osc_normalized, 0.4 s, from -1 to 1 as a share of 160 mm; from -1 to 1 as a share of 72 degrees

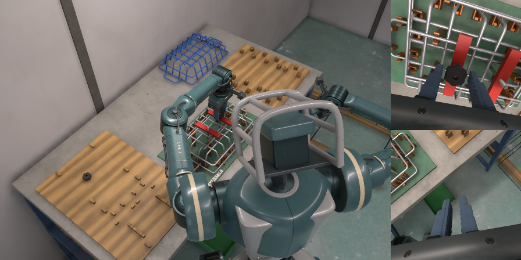R 457 -299 184, 48 13 -87, 25 -97 0, 14. L 575 17 126, 0 1 -100, -69 73 0, 41. Base. Camera -456 284 1290, 64 -10 -77, -19 -98 -3

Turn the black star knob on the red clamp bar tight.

[0.000, 0.000, 0.000, 0.000, 0.000, 0.000, 0.75, 0.000, -0.001, -0.001, -0.001, 0.001, 0.104, 0.25, 0.000, 0.000, 0.000]
